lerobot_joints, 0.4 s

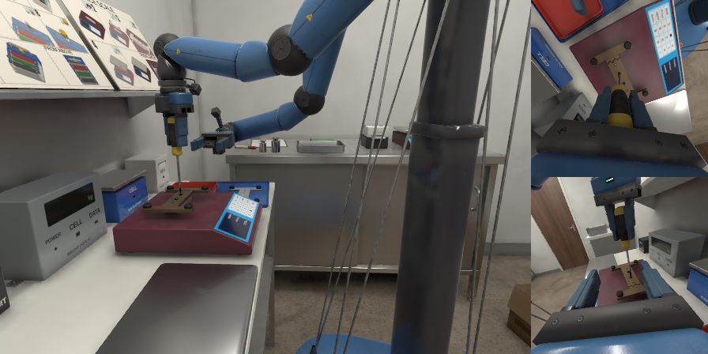R joints 38 8 67 83 -103 74, 473 -252 210, 40 91 -6, 91 -40 0, 70. L joints -37 41 60 0 -101 79, 546 -136 244, 0 0 -100, -66 75 0, 31. Torso joints 831. Base. Camera 463 740 363, -16 -96 -25, -99 17 -1
{"right_j1.pos": 38.4, "right_j2.pos": 8.2, "right_j3.pos": 67.0, "right_j4.pos": 82.7, "right_j5.pos": -103.1, "right_j6.pos": 73.9, "right_grip.pos": 75, "left_j1.pos": -37.1, "left_j2.pos": 40.8, "left_j3.pos": 60.1, "left_j4.pos": 0.0, "left_j5.pos": -100.8, "left_j6.pos": 78.5, "left_grip.pos": 33, "t1.pos": 831.0, "forward.pos": 0.0, "left.pos": 0.0, "turn_left.pos": 0.0}

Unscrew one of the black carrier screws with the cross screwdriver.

{"right_j1.pos": 38.4, "right_j2.pos": 8.2, "right_j3.pos": 67.0, "right_j4.pos": 82.7, "right_j5.pos": -103.1, "right_j6.pos": 73.9, "right_grip.pos": 75, "left_j1.pos": -36.9, "left_j2.pos": 40.3, "left_j3.pos": 61.1, "left_j4.pos": 0.0, "left_j5.pos": -101.3, "left_j6.pos": 23.3, "left_grip.pos": 0, "t1.pos": 831.0, "forward.pos": 0.0, "left.pos": 0.1, "turn_left.pos": 0.0}
